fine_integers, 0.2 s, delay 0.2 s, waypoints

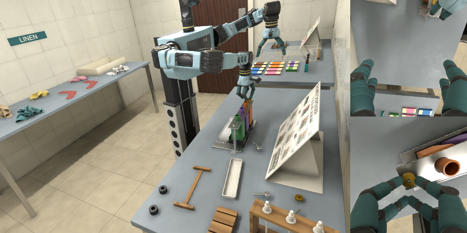R 330 89 150, 0 -1 -100, -11 -99 1, 16, tips 19 -16 130, 19 17 131, -19 4 126, -19 -5 127. L 378 279 348, 0 0 -100, -93 -36 0, 112, tips 19 66 131, 19 -67 131, -19 -66 131, -19 66 131. Base. Camera 911 -934 686, -68 57 -46, 70 69 -17
33049,8921,14993,31316,-1695,25,1630,1894,-1576,12972,1857,1674,13073,-1857,415,12645,-1857,-509,12662,37804,27858,34752,-25859,17784,-7,11170,1857,6621,13106,1857,-6660,13058,-1857,-6589,13070,-1857,6575,13099,0,0,0

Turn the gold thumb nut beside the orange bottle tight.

33374,9925,14997,29684,-10279,74,197,1892,1472,11215,1857,-2927,9473,-1857,-2870,9927,-1857,2796,9954,37802,27809,34789,-25857,17784,-5,11136,1857,6617,13070,1857,-6652,13065,-1857,-6580,13077,-1857,6506,13128,7,51,-1
